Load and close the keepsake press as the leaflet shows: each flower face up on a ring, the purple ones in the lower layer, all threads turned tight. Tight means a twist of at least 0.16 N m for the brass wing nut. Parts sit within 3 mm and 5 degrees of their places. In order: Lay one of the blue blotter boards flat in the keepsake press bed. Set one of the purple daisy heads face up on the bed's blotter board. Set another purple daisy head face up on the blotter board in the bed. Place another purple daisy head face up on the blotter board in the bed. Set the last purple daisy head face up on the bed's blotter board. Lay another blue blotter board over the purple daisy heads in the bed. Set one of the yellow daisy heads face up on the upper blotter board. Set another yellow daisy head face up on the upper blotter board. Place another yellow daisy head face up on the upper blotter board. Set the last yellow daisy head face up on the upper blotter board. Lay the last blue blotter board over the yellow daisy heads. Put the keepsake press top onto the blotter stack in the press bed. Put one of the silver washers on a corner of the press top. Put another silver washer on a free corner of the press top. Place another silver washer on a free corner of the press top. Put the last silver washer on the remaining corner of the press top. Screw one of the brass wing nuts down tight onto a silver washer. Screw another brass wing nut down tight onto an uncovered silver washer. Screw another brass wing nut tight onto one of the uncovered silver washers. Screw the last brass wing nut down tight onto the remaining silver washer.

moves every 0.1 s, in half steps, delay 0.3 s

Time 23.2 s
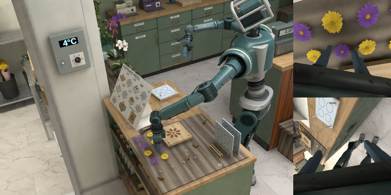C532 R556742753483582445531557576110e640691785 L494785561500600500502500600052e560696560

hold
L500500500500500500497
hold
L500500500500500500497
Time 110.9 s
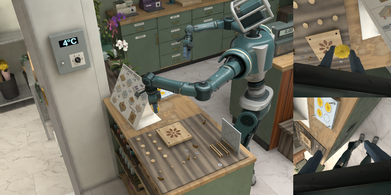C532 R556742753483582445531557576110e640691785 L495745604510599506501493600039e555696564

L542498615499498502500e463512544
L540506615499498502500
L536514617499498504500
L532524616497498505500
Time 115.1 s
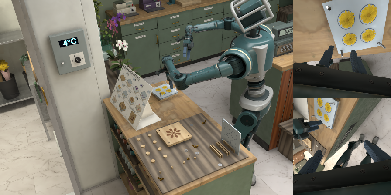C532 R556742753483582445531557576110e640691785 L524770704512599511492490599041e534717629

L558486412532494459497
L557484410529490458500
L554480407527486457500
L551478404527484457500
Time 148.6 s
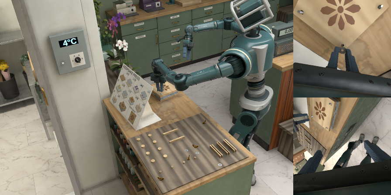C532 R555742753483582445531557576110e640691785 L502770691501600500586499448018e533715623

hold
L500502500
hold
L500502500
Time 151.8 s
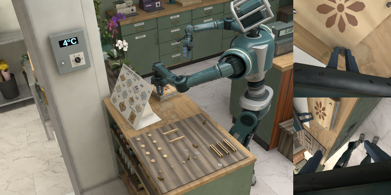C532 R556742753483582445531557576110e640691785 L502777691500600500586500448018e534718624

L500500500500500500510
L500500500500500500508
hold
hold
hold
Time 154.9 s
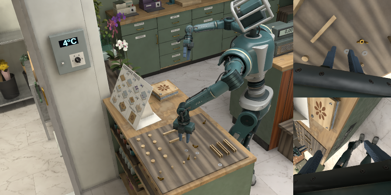C532 R556742753483582445531557576110e640691785 L532778561500600500586500448032e587675548

hold
L499518502
L497534503
L498532501
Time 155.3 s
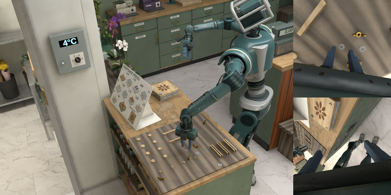C532 R556742753483582445531557576110e640691785 L533781556500600500585500448032e587676548

L500522500
L500512500
hold
hold
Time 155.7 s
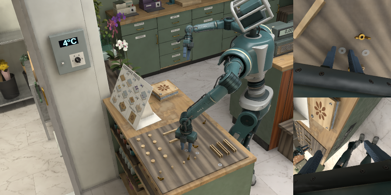C532 R555742753483582445531557576110e640691785 L533787556500600500586500448032e584678549

hold
L500502500500500500495
hold
L498502501501500502495
L498502501501500502495
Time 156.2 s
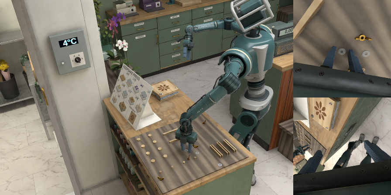C532 R556742753483582445531557576110e640691785 L533788556500600500586500448032e583678549

L498502501500500500495
L496502501500500500495
L496502501502500501495
hold
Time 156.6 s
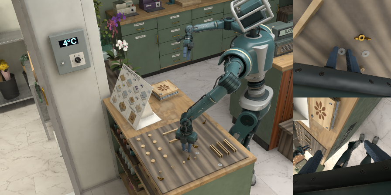C532 R556742753483582445531557576110e640691785 L533788556500600499586500448020e583678549

L498502501500500500495
hold
hold
L498474507
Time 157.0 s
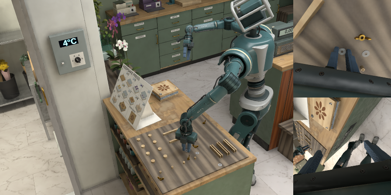C532 R556742753483582445531557576110e640691785 L533788556500600500586500448019e583678549

L495448518502500499500
L490450557505500496500
L483466599508500493500
L481478618508502491500
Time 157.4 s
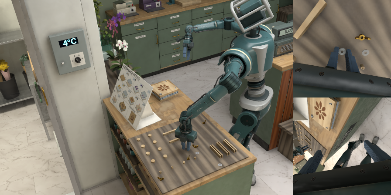C532 R555742753483582445531557576110e640691785 L532784557500600500586500448019e584677549

L481482620508502491500
L484482622508500491500
L486482623506500492500
L488486622505502494500
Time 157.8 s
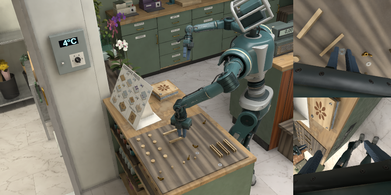C532 R555742753483582445531557576110e640691785 L529776579505600505585498448019e582677549

L493488625505502494500
L497490624503500495500
L499492623
L501494623501502498500
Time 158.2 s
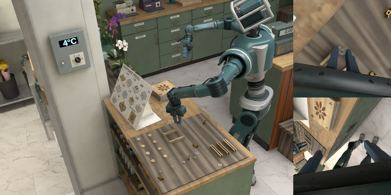C532 R556742753483582445531557576110e640691785 L526773606510599509585496447019e570686553

L503494622
L504496620498500501500e437550575
L507498623497500503500e436542588
L508498621495500506500e443540596
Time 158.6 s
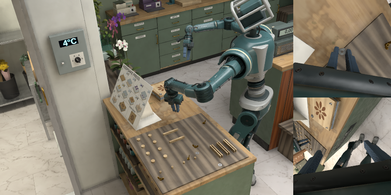C532 R556742753483582445531557576110e640691785 L525771633513599509584494447019e556698563

L510498620495500506500
L510498620495500506500
L510498620496500507500
L510498620496498507500
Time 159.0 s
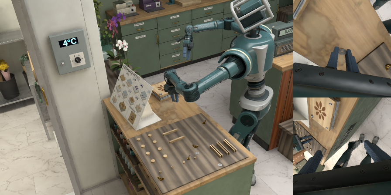C532 R556742753483582445531557576110e640691785 L527771660510599507585495447019e542709582

L510496618494498508500
L510494620495500510500e492498628
L508494612497500511500
L505496567498500507500
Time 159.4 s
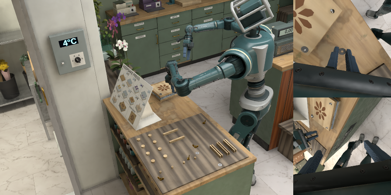C532 R556742753483582445531557576110e640691785 L528771687506600503586497448019e534715608

L502500520
hold
hold
hold
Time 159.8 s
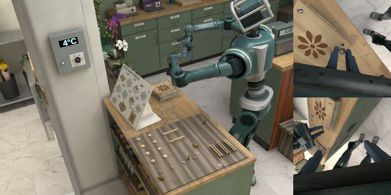C532 R556742753483582445531557576110e640691785 L530770706500600499586499448019e534715632

hold
L504508505
L505516511
L502518508
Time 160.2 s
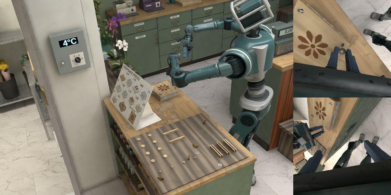C532 R556742753483582445531557576110e640691785 L530770706500600500586500448019e534715632

L501514502
hold
L500502500
hold
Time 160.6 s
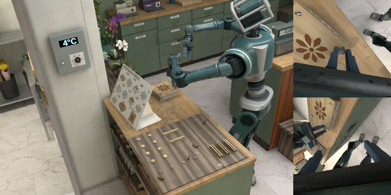C532 R556742753483582445531557576110e640691785 L530773707500600500586500448019e535716633

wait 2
L500504500
L500508500
L500510500
L500510500
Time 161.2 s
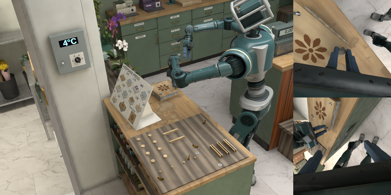C532 R556742753483582445531557576110e640691785 L530773707500600500586500448019e535717633

L500510500
L500508500
hold
L500502500
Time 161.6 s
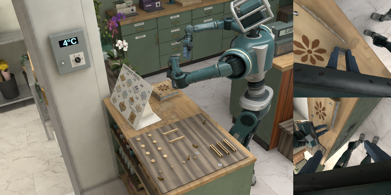C532 R556742753483582445531557576110e640691785 L530776707500600500586500448019e535718633

hold
hold
L500500500500500500510
L500500500500500500507
hold
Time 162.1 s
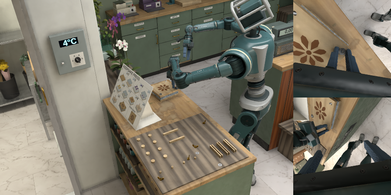C532 R556742753483582445531557576110e640691785 L530776707500600500586500448019e535718633

hold
hold
hold
L500472485500500500506
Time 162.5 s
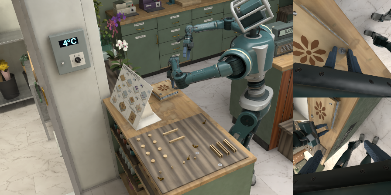C532 R556742753483582445531557576110e640691785 L530776707500600500586500448026e535718633

L499446467
L494456431
L490480396
L490492380499500498500e499482384
L493492377
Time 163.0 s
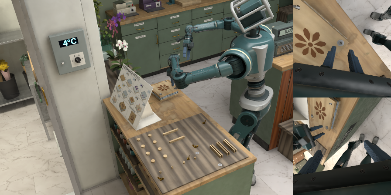C532 R556742753483582445531557576110e640691785 L530769702500600500586500448032e534716630

L496494378
L497496378497502497500
L499498377
L501500377
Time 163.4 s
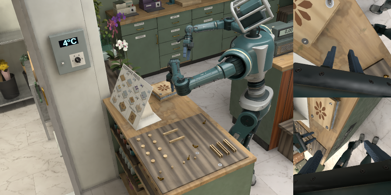C532 R556742753483582445531557576110e640692785 L528767676500600500585500448032e534712605

L502502379499500498500
L504504380
L506506379
L510506378499498498500
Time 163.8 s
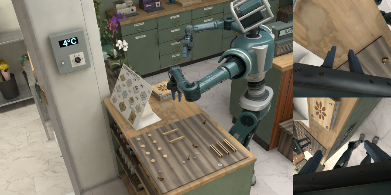C532 R556742753483582445531557576110e640692785 L529766648501600499585499447032e543706580

L512508378
L513510380
L515512381e583446457
L519514382e582452466
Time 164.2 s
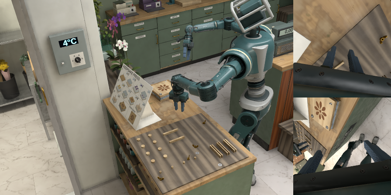C532 R556742753483582445531557576110e640692785 L531767621502600499585498448032e560695560

L521516381e576454476
L525516380500500500500e572456483
L526518382501498502500e566464489
L529520385e557470494
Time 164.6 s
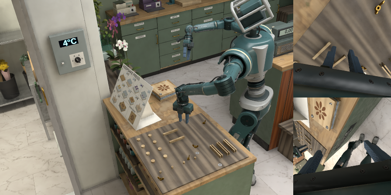C532 R556742753483582445531557576110e640692785 L535770595502600499585497448032e579682550

L533522384501500502500e553480495
L534524388e546490495
L531530406499500502500
L525536428499498502500
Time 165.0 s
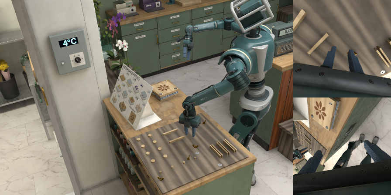C532 R556742753483582445531557576110e640692785 L541774569502600500586498448032e593674547

L513524461
hold
hold
hold
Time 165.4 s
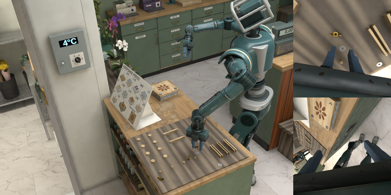C532 R556742753483582445531557576110e640692785 L548781550500600500586500449032e600674546

L498518499
L496536499
L496534499
L500522500
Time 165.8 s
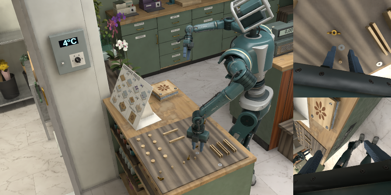C532 R556742753483582445531557576110e640692785 L548782550500600500586500449032e600674546

L500510500
hold
hold
L500504500500500500495
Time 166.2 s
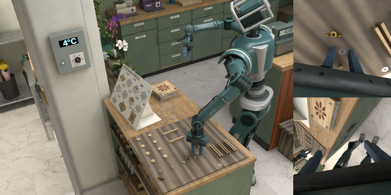C532 R556742753483582445531557576110e640692785 L547788550500600500586500449032e596677546

hold
L500504500501500502495
L500504500501500502495
L500504500500500500495
hold
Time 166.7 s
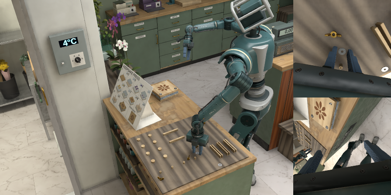C532 R556742753483582445531557576110e640692785 L547788550500600499586500449027e596677546

L496504501502500501495
hold
hold
hold
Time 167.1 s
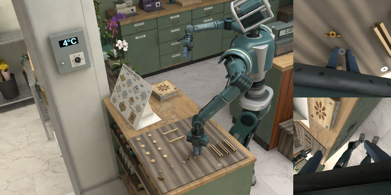C532 R556742753483582445531557576110e640692785 L547788550500600499586499449020e596677546

L495476506500500500495
L491450519
L480450558502502499500e509488502
L464468596506502500500
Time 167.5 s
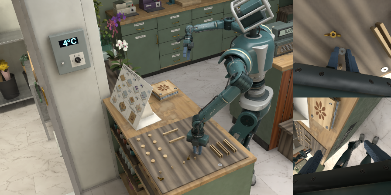C532 R556742753483582445531557576110e640692785 L547788550500600500586500449018e596677546

L454478614506502500500
L453480618506502498500
L455478615
L455476615504502499500
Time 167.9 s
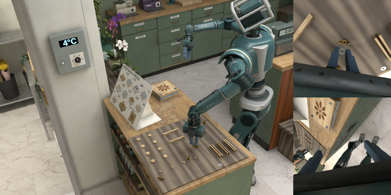C532 R556742753483582445531557576110e640692785 L542778562499600502585501448018e597675546

L453476616
L450476615
L452476614
L450476615500502500500
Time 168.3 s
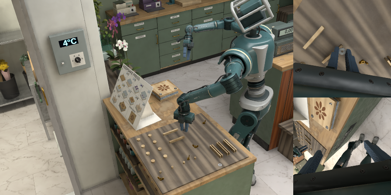C532 R556742753483582445531557576110e640691785 L532773587501600504585502447018e584680548

L450476613499502498500
L450476613
L447478611498502501500e417544579
L447480609496502501500e422538590
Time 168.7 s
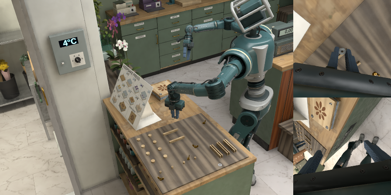C532 R556742753483582445531557576110e640691785 L521768613501600505584502447018e566691556

L447482609496500501500e429532598
L447488609
L443488611496500501500
L440492609
